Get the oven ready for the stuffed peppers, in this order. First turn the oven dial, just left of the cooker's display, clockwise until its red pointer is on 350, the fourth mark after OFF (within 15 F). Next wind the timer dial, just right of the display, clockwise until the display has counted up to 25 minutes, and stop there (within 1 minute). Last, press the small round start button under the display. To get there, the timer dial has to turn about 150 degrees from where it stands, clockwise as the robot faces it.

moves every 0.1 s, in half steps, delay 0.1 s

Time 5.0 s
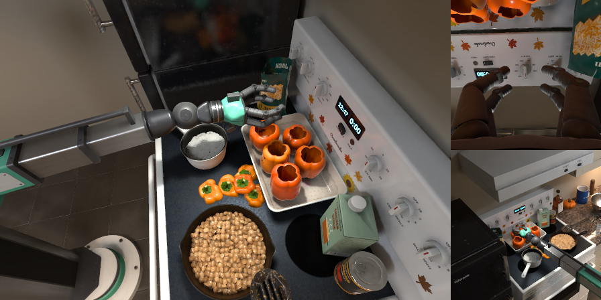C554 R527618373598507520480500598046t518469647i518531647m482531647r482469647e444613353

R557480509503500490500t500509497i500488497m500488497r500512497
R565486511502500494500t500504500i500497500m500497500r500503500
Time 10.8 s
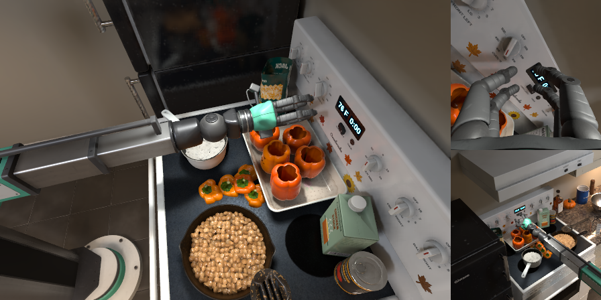C554 R545613356598500520507407464026t518479647i518521646m482521646r482480646e460613339

R514500423413500483500
R516498423411500481500
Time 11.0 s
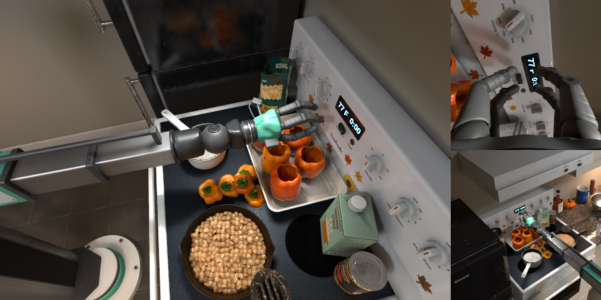C554 R546613348598501520501400497026t518479647i518521646m482521646r482480646e461613332

R517498417405500480500
R517502413401500480500
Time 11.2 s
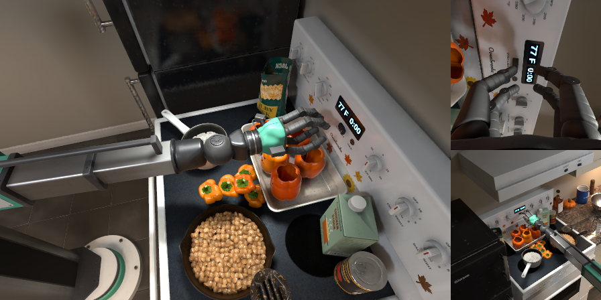C554 R548613339598500520494405532026t518479647i518521646m482521646r482480646e463613324

R517502413399500480500
R517500419400500478500
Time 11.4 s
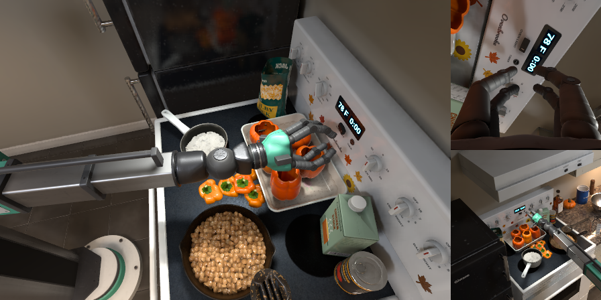C554 R550613329598501520487424564026t518479647i518521646m482521646r482480646e465613315

R514500427400500478500
R515502441407500482500
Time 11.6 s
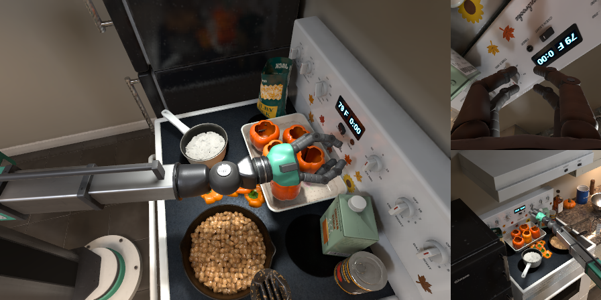C554 R552613321598500520482455587026t518479647i518521646m482521646r482480646e466614308

R516500457421500485500
R522498476443500489500
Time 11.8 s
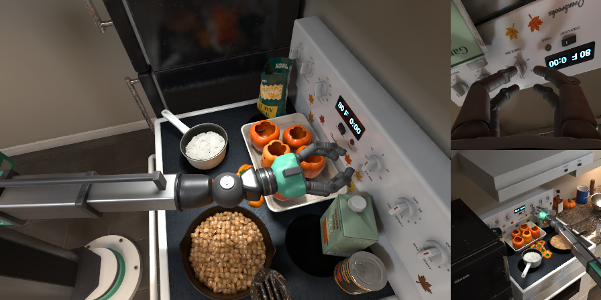C554 R553613316598500520480484597026t518479647i518521646m482521646r482480646e468613304

R529498490468502493500
R536500501486502497500
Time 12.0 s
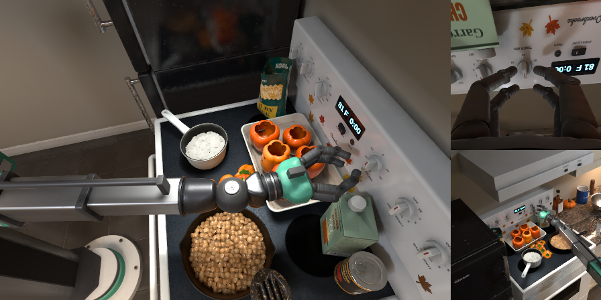C554 R557613314598500520480498598026t518479647i518521646m482521646r482480646e471613303

R540502507
R536502507
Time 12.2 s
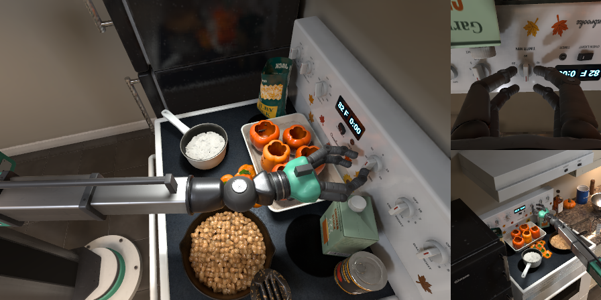C554 R561613315598500520480500598026t518479647i518521646m482521646r482480646e475613303

R526500506
R514500503
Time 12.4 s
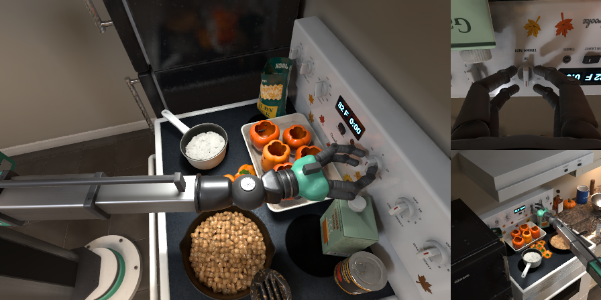C554 R564613316598500520480500598026t518479647i518521646m482521646r482480646e479613304

R506500500
hold
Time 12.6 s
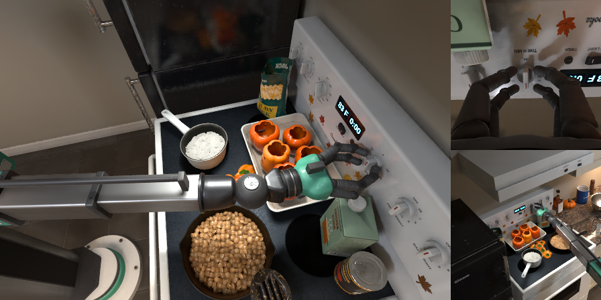C554 R565613316598500520480500598026t518479647i518521646m482521646r482480646e479613304

hold
Rt500505500i500495500m500496500r500504500
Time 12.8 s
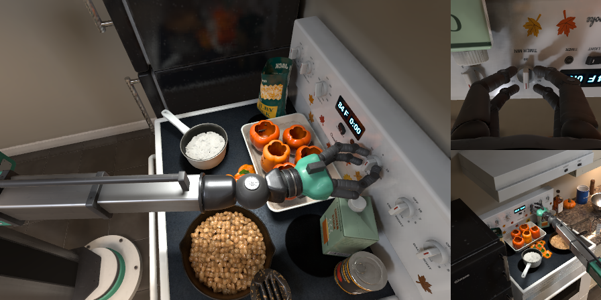C554 R565613316598500520480500598026t518479647i518521646m482521646r482480646e479613304

hold
Rt500505500
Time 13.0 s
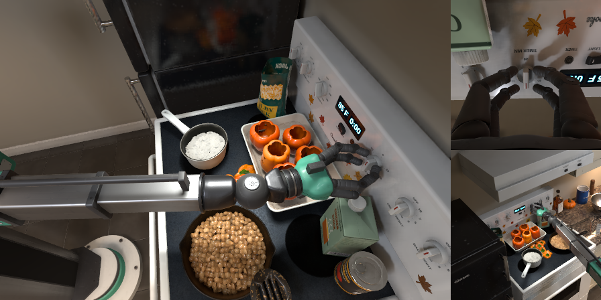C554 R565613316598500520480500598019t518482647i518518646m482518646r482482646e479613304

Rt500505500i500495500m500496500r500504500
Rt500505500i500495500m500496500r500504500
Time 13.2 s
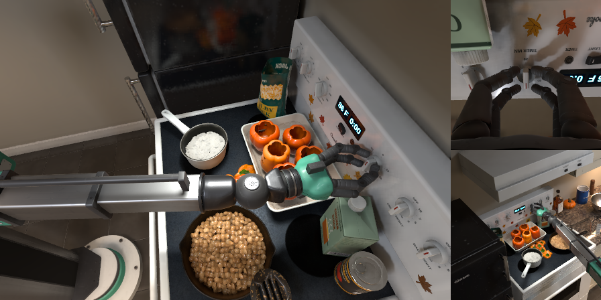C554 R565613316598500520480500598015t518485647i518516646m482517646r482484646e479613304

Rt500505500m500496500
Rt500505500i500495500m500496500r500504500
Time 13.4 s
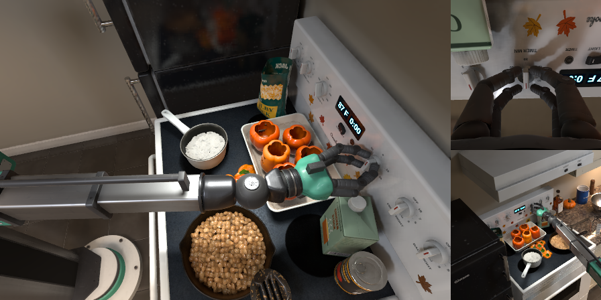C554 R565613316598500520480500598009t518488647i518513647m482514646r482486646e479613304

Rt500503500i500495500m500496500r500504500
Rt500500499i500500499m500496501
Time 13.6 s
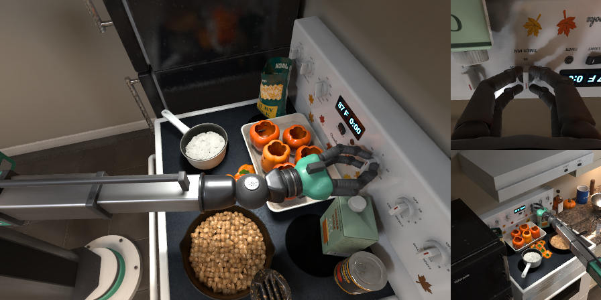C554 R565613316598500519481500598007t518489647i518512647m482513646r482488646e479613304

Rt500499499i500500499m500501500r500501500
Rt500511496i500486494m500488495r500511495
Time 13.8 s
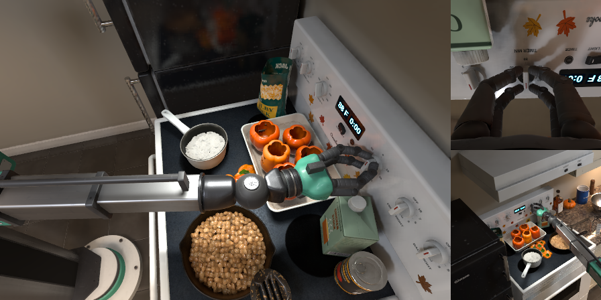C554 R565613316598500520480500598008t518488647i518513647m482512647r482488647e479613304

Rt500519491i500474487m500477487r500523488
R502502500502500500500t500524488i500467481m500469482r500530482
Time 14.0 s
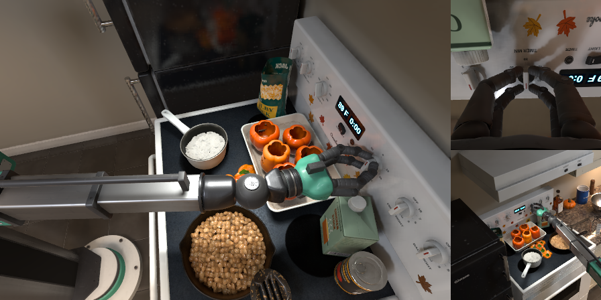C554 R565613316598500519481500598004t518490646i518511646m482511646r482490646e479613304

R500502500512500501500
R500500500526500504500
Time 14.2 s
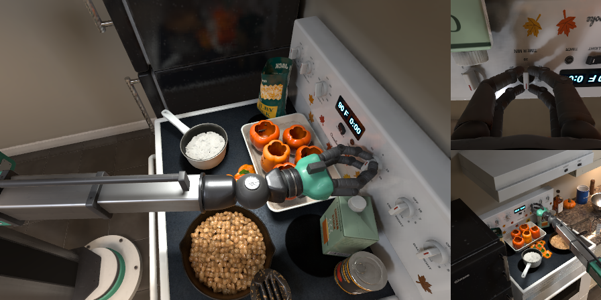C554 R565613316598500519481496598003t518490646i518510646m482511646r482491645e480613304

R500500500547500510500i500469482r500527484
R500500500567500514500
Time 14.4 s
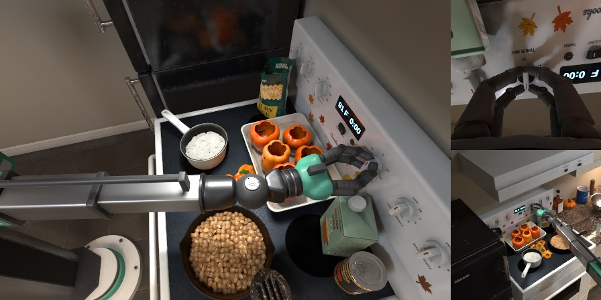C554 R565613316598500519481480596003t518490646i518510646m482511646r482491645e480613304

R500500500585500517500
R500500500595500518500
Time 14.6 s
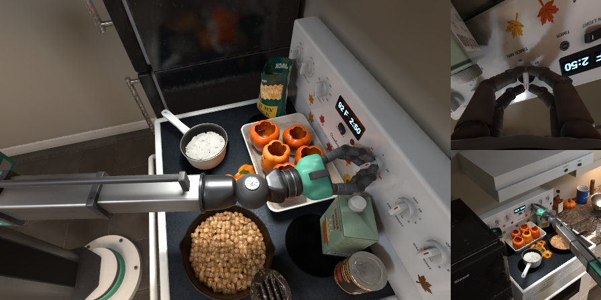C554 R565613316598500520483451585003t518490646i518510646m482511646r482491645e480613304

R500500500599500518500
R500500500599500518500
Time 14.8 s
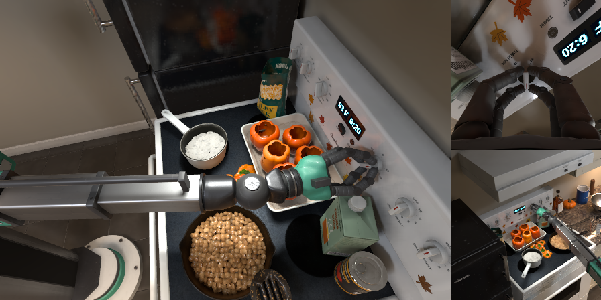C554 R565613316598500520488422562003t518490646i518510646m482511646r482491645e479613304

R500500500599500518500
R500500500599500520500
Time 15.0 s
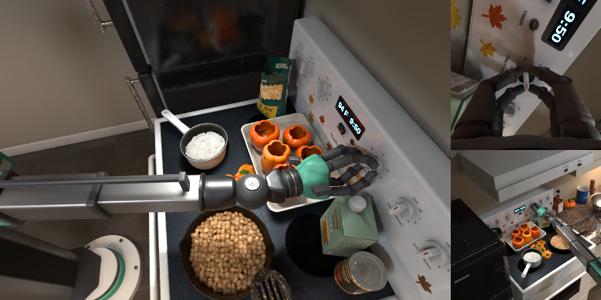C554 R565613316598500520494405529003t518490646i518510646m482511646r482491645e479613304

R500500500599500520500
R500500500599500518500
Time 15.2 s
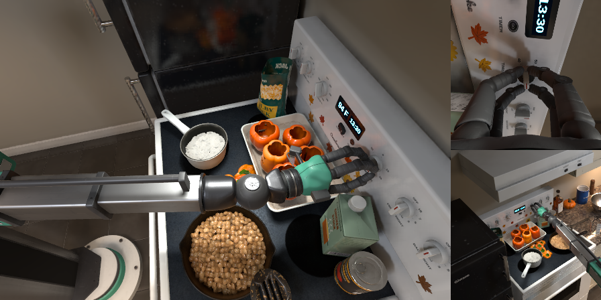C554 R565613316598500520502400493003t518490646i518510646m482511646r482491645e480613304

R500500500601500518500
R500500500597500520500
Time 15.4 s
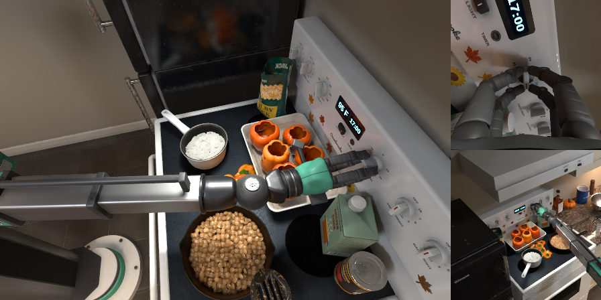C554 R565613316598500520509410457003t518490646i518510646m482511646r482491645e480614304

R500500500587500519500
R500498500573500516500
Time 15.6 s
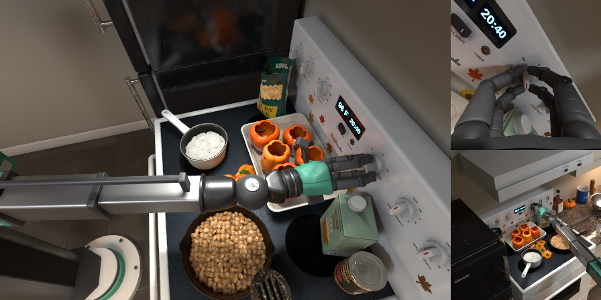C554 R565613316598500520514430430003t518490646i518510646m482511646r482491645e480614304

R500498500553502510500
R500500500534502507500
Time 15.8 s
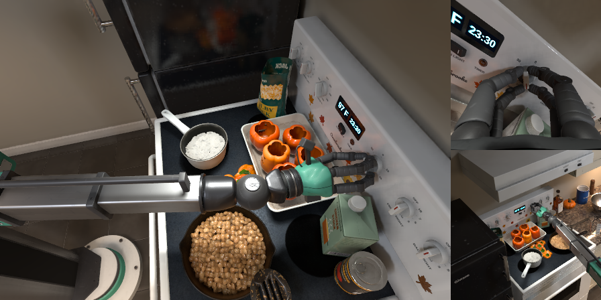C554 R565613316598500520517447417003t518490646i518510646m482511646r482491645e479613304

Rt500524487m500471483
R500500498504500500500
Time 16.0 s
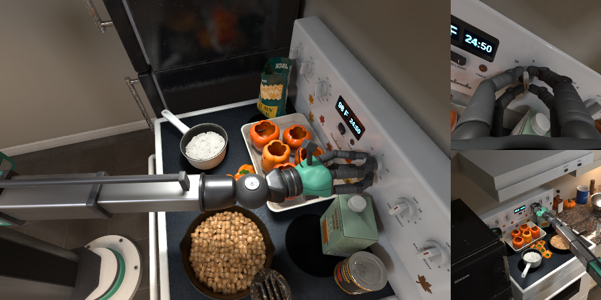C554 R565613316598500520517452414003t518490646i518510646m482511646r482491645e479613304

hold
hold
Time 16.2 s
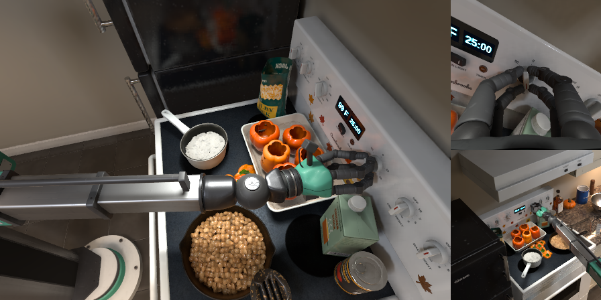C554 R565613316598500520518452414003t518490646i518510646m482511646r482491645e479613304

R498500498t500517491i500478488m500479489r500520490
R496500498t500505498i500493498m500493498r500506498
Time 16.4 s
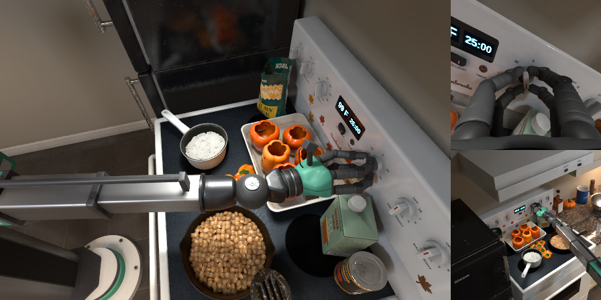C554 R565613316598500520518452414003t518490646i518510646m482511646r482491645e479613304

R494500498t500499500i500501500m500501500r500499500
R488500497t500498500i500502500m500502500r500498500
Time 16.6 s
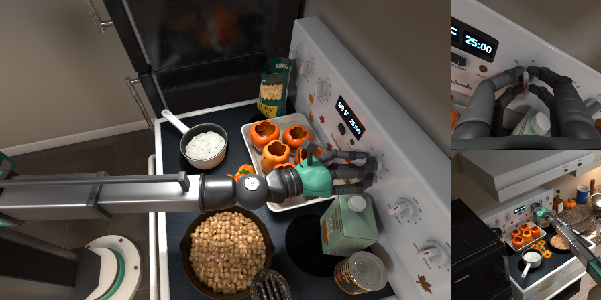C554 R565613316598500520518453414006t518488647i518511647m482512647r482489646e479613304

R478500496t500497499i500503499m500503499r500498499
R470500496t500496499i500504499m500504499r500497499
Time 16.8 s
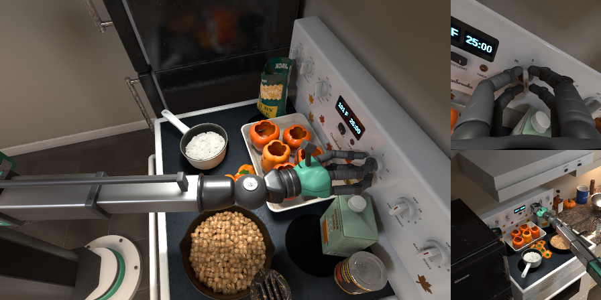C554 R563613315598500520517453414009t518487647i518512646m482513646r482488646e477613304

R468502497500498500500t500492500i500509500m500508500r500492500
R470504502498496500500i500508501r500492501
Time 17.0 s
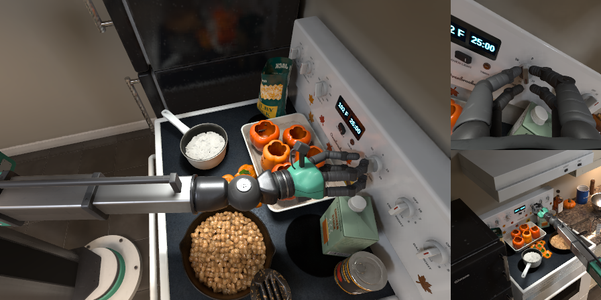C554 R559613315598500520518453414015t518483646i518515646m482516646r482486645e474613303

R473508514494492501500m500505501
R479512530492486503500r500497501
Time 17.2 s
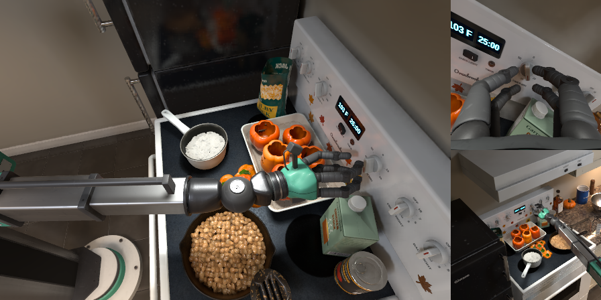C554 R556614316597502523521451415024t518479647i518520646m482520646r482481646e471613303

R486518547490478505500
R489520557486474505500r500499500
